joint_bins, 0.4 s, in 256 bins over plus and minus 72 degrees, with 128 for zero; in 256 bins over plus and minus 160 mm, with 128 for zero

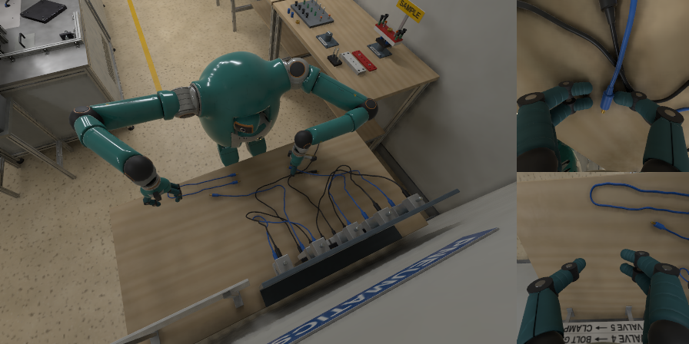R joints -16 104 46 116 108 -95 -58, 345 -421 176, 1 0 -100, 0 100 0, 50, tips 0 -34 146, 12 33 147, -12 33 147. L joints 82 60 -71 134 79 -85 -126, 329 131 0, -1 -2 -100, 80 -60 0, 26, tips 0 22 130, 12 -21 131, -12 -21 131. Torso joints 445. Base. Camera 750 -252 974, -42 20 -88, 40 92 2

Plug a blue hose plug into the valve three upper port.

128 128 128 128 128 128 128 102 128 128 128 128 128 128 128 128 128 128 128 128 128 129 128 128 30 128 124 128 128 131 128 128 132 128 128 128 128 128
